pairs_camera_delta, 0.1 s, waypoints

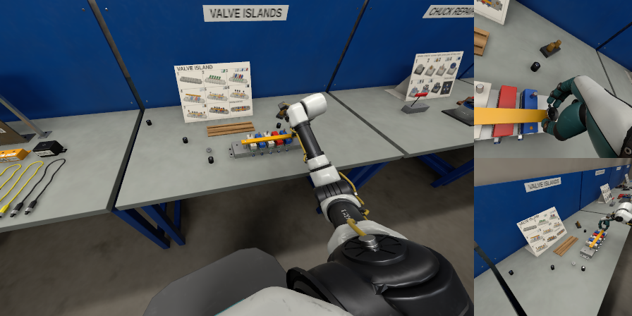R 274 -126 761, -1 67 74, 26 -71 65, 29, tips 17 25 124, 23 69 125, 7 69 125, -10 40 66, -21 39 60. Base. Head -23 46. Camera 571, 2 -67 -74

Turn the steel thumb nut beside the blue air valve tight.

position x=+3 y=+2 z=-2 rotation rx=+0.0 ry=-2.1 rz=-2.2 grip=+1 thumb thumb_x=-2 thumb_y=-1 thumb_z=+0 index index_x=+0 index_y=+0 index_z=+0 middle middle_x=+0 middle_y=+0 middle_z=+0 ring ring_x=+0 ring_y=+0 ring_z=-1 little little_x=+0 little_y=+0 little_z=+0 | base forward=+0 left=+0 turn_left=+0.0
